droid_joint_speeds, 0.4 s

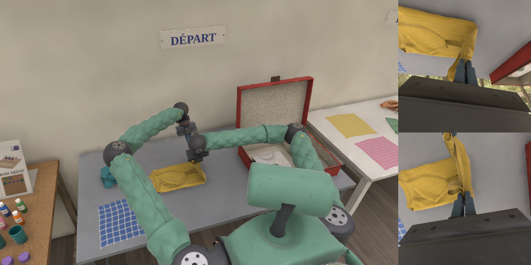R joints 88 27 -88 113 -115 99 84, 729 13 169, 38 -15 -91, -3 -99 15, 5. L joints 98 21 -104 73 -57 89 -131, 863 12 172, -38 -15 -91, 3 -99 15, 3. Torso joints 621. Base. Camera -269 357 1192, 74 -26 -62, -32 -95 1

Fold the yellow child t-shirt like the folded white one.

[0.01, -0.33, -0.04, -0.21, 0.00, 0.13, 0.10, 1.00, -0.03, 0.27, 0.03, 0.13, -0.01, -0.01, -0.14, 1.00, 0.001, 0.000, 0.000, 0.000]
